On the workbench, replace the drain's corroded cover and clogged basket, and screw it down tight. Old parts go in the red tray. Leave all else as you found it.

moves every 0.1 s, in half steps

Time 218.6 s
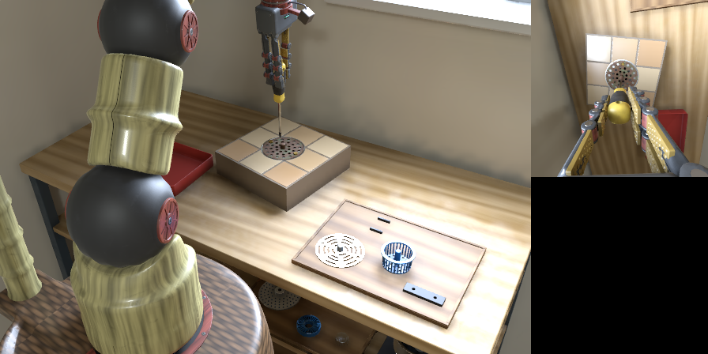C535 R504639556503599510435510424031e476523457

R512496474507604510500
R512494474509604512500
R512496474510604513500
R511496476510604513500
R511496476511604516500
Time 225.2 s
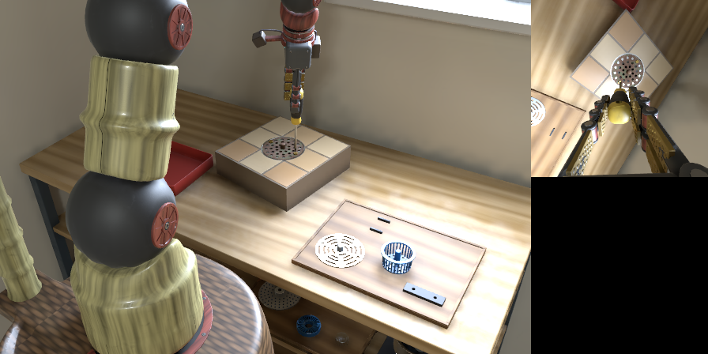C535 R512647540495596526493474596031e482516444

R520500497497460498500
R518498499500460497500
R519498501498460496500
R516498505495460496500
R514498511494458495500
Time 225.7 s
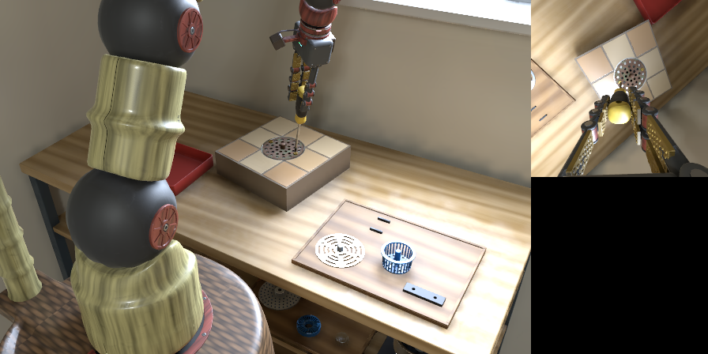C535 R516647541486597521460475588031e487520446

R510498513493458492500
R508498513493460492500
R507500515493460492500
R504500515493458492500
R501500516496458492500
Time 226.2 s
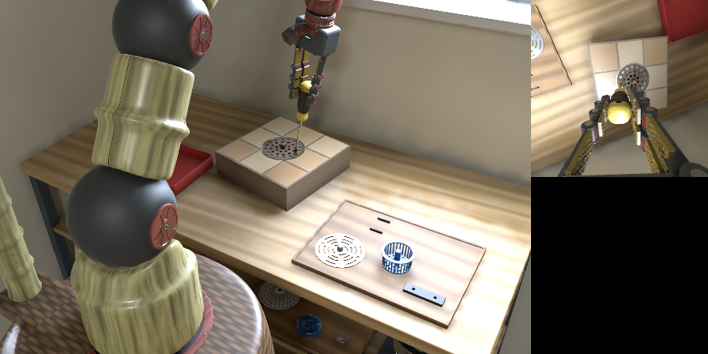C535 R518646545485598509430483569031e489526454

R498500516496458492500
R497498515496460492500
R497500510498466493500
R498500503
hold
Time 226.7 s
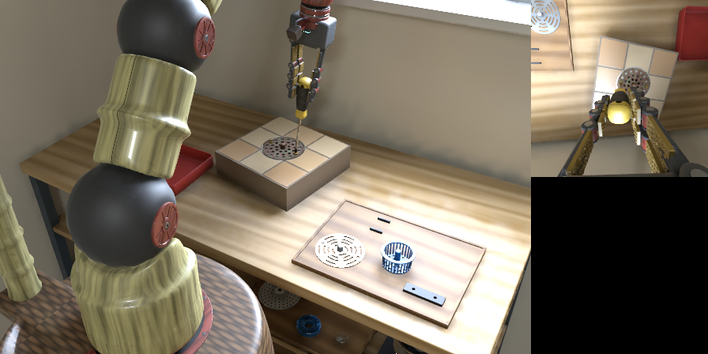C535 R517646548488599502414489550031e488530459

hold
hold
R502502501503492500500
R503500502503476500500
R506500505503464500500
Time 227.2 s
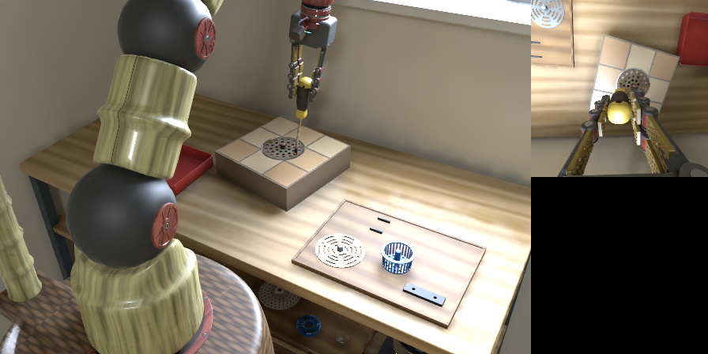C535 R518646548488599501409488540031e489531459

R505500506503460500500
R505500506503460500500
R504498505503458500500
R504498505503458500500
R502498507501458498500
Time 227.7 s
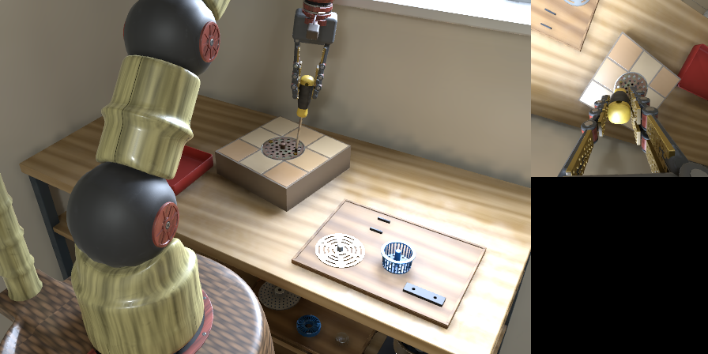C535 R519646551488599497401488506031e490534462

R502498504501466498500
R502498501
R502498497503494500500
hold
hold
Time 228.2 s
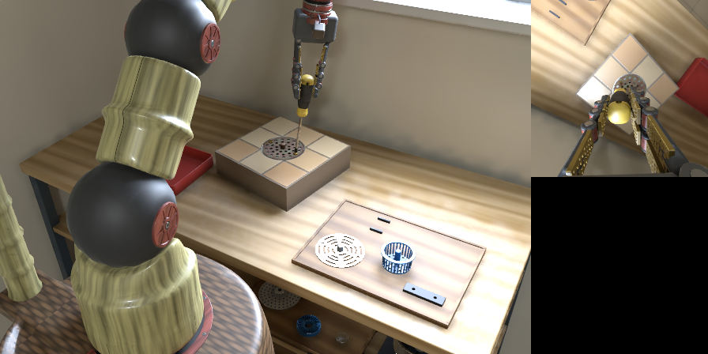C535 R519646551488599496401488494031e490536463

R491498498503486492500
R480496497505472486500
R472496497506458482500
R475498497505448484500
R488498499504428491500
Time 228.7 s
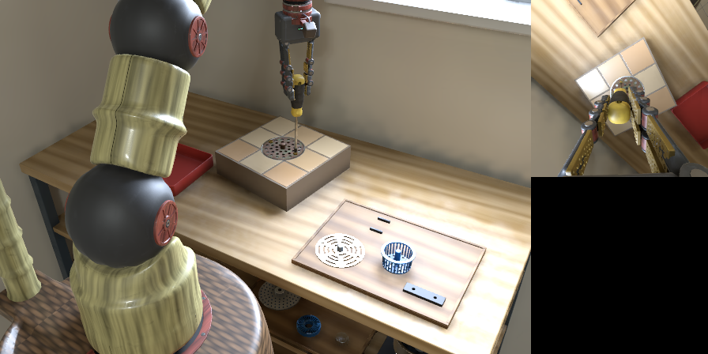C535 R514645551502600498408501462031e483532462

R501498498502412497500
R507498500502402501500
R506498502500398500500
R503498502501398498500
R502498504502398497500
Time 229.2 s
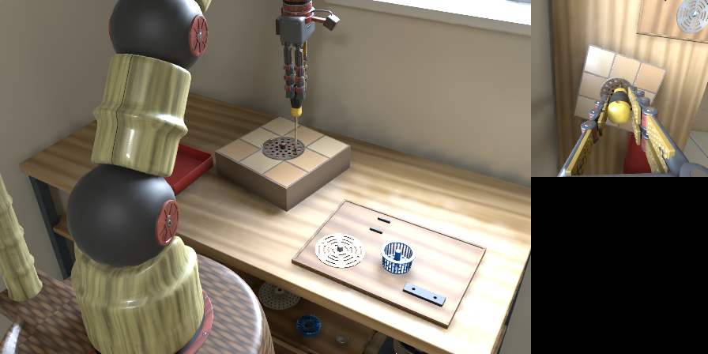C535 R515645552502600500461500408031e483531461

R500498503502398497500
R502498504501398498500
R502498504501398498500
R500498503501398498500
R499498502504400498500
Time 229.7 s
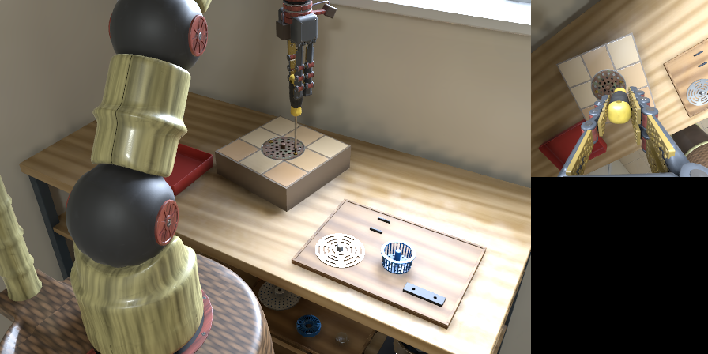C535 R514645554500600502556501417031e483531461

R497498500504406498500
R500498500501438498500
R500498500501474498500
hold
R502498497
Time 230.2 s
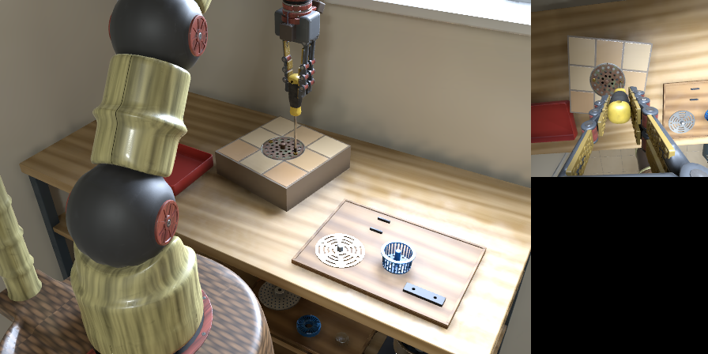C535 R514645554500600502582501443031e483531462

hold
R502490497
R504482495
R511464488501504498500
R523454472501510496500
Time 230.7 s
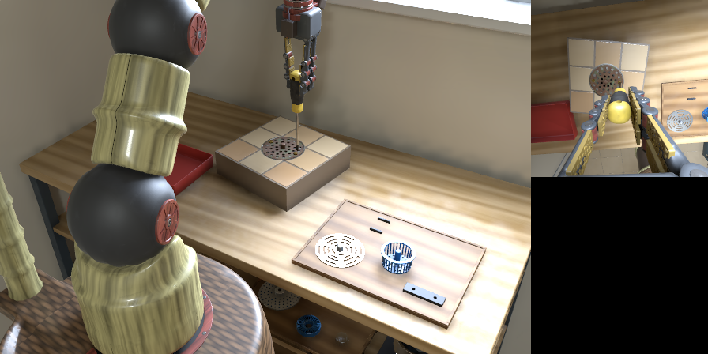C535 R515642553501600503581501441031e483530460

R546462444496522492500
R567482420492536487500
R582496402489550482500
R592498396489560474500
R594496393491568468500
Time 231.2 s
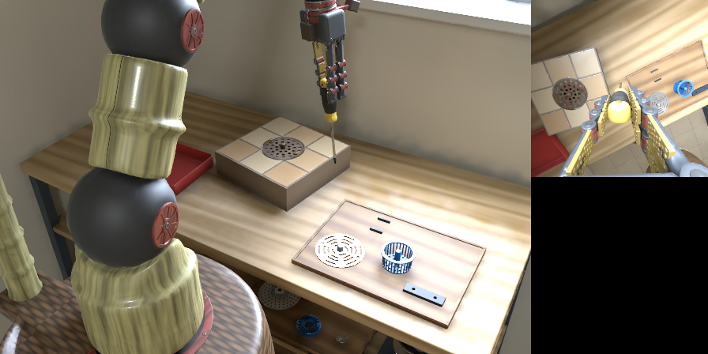C535 R534639531515599493551486415031e485522451

R592496392493572465500
R592496392497574460500
R594502390500574456500
R591516393504572454500
R589534397507568453500
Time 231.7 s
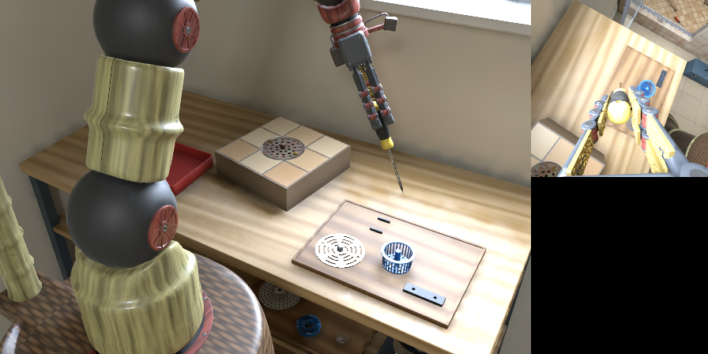C535 R556641504539589476485481403031e488519444

R579562409510560456500
R566584424511552458500
R542594449511540466500
R524592471507528473500
R510578487505516484500
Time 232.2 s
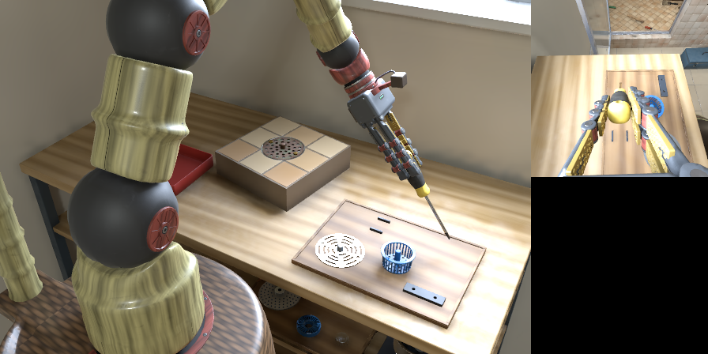C535 R569662490553577465447498415031e495531450

R500562493503508492500
R500532497
R501510496
hold
hold
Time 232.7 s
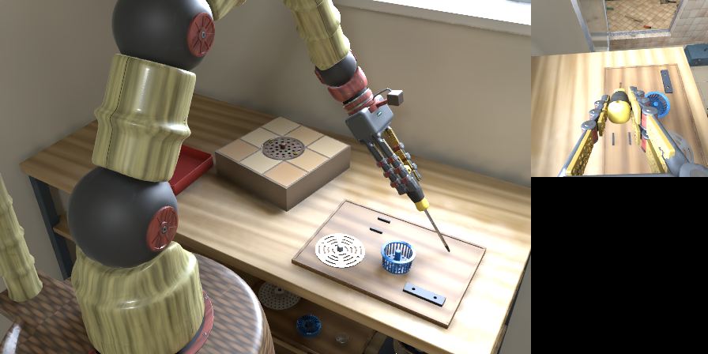C535 R569669490554577465446500416031e497537453

hold
hold
R500496497500500500506
R500496497
R490502503
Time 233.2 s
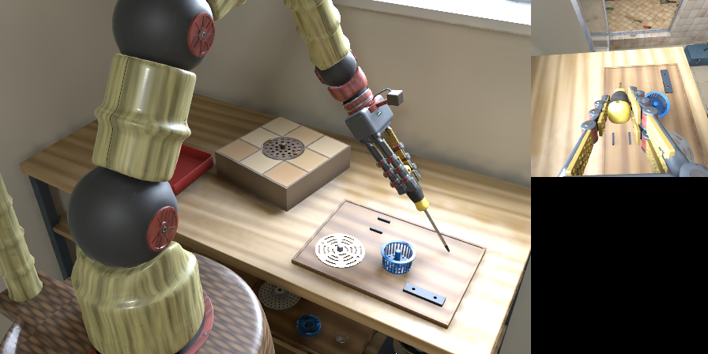C535 R569669490554577465446500416031e497537453

R473512513
R462528521
R458542526
R463554523499500502500
R469562519495500506500
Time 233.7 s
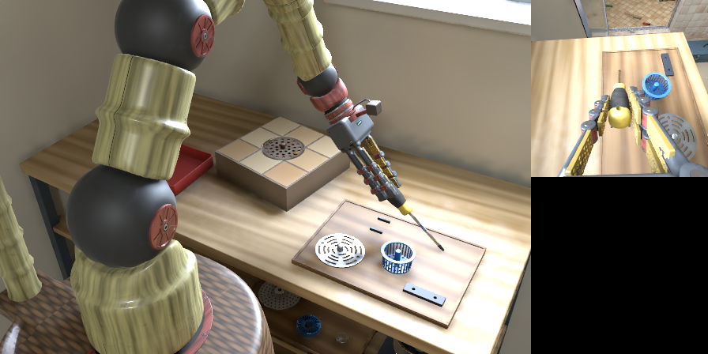C535 R559679496554576464446498416031e493544460

R475564514491500508500
R479562512491498508500
R484558508490498507500
R489552504490500507504
R492544504492500507500
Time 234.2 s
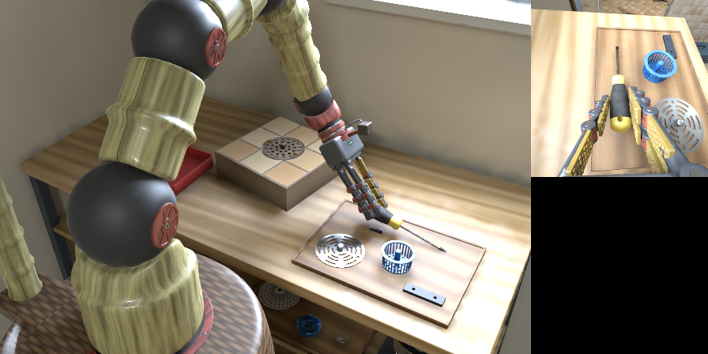C535 R555695500549575456446486417031e494558469

R494534501496500505500
R498522499498500503500
R500512497
R501504498
R500500497502498501500
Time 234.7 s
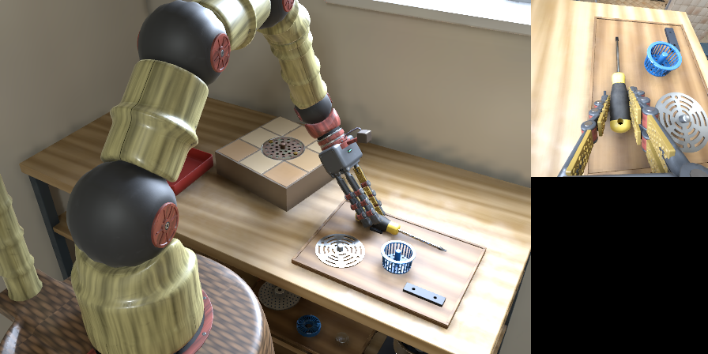C535 R554699500547575454446484417031e495564472

hold
hold
hold
R501498498502500501512
hold
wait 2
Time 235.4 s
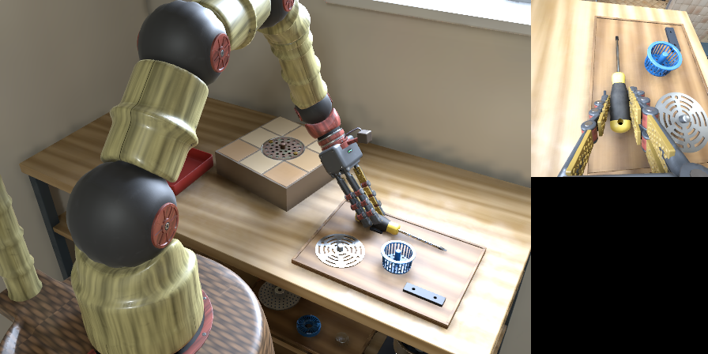C535 R554699500547576455446484417031e495564472

hold
hold
hold
hold
R501480496
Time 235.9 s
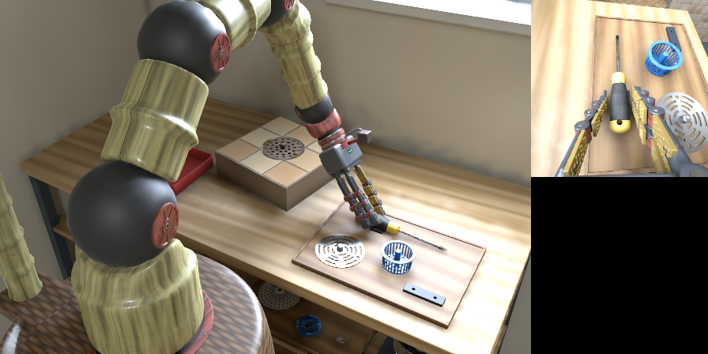C535 R554699500547576455447484417043e495564471

R501454496
R498428503512516494500
R489418512532542484500
R479426522546564474500
R472444531550576472500
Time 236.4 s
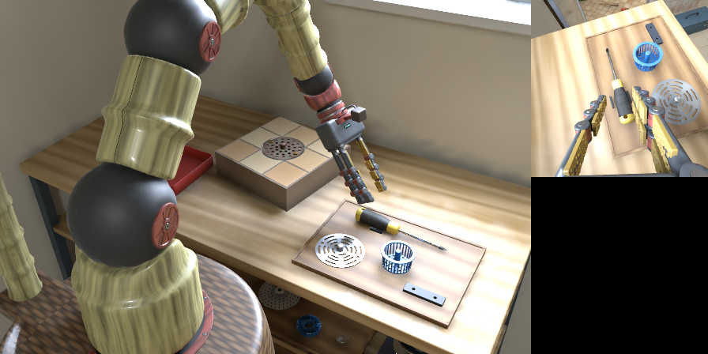C535 R552683503544580459423510437043e493551466

R467466538551580475500
R467476541551580475500
R469484539548582478500
R467488538547582480500
R468492536546584482500
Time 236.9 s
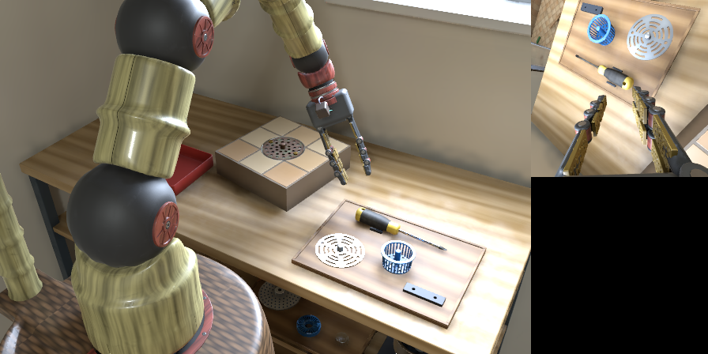C535 R543679515535588467410541513043e490547464

R469494535543586482500
R469496535542588484500
R469496535541588485500
R469498535538588489500
R471494536537590490500
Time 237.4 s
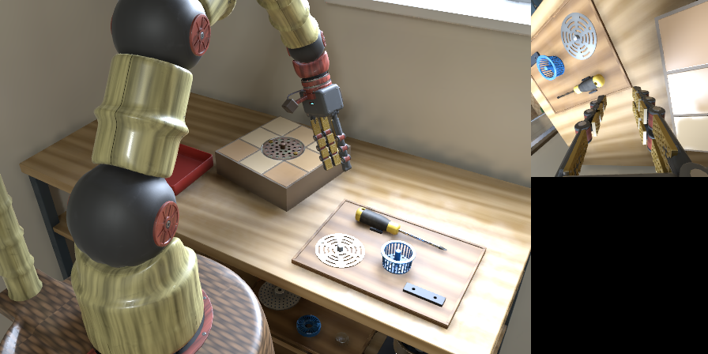C535 R535679524525594476456533583043e488547464

R471496533534590491500
R471496533533592492500
R469498535531592495500
R469498535528594499500
R468498536527594500500
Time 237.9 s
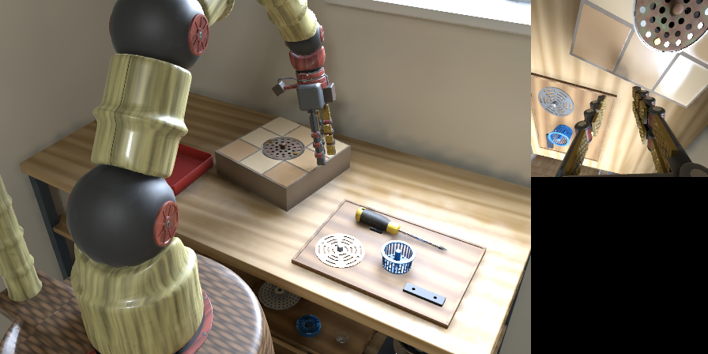C535 R528679533516597484527511596043e487548465

R467496538524594501500
R465496541523594502500
R464496543522596504500
R460496545518596506500
R456498550517594507500
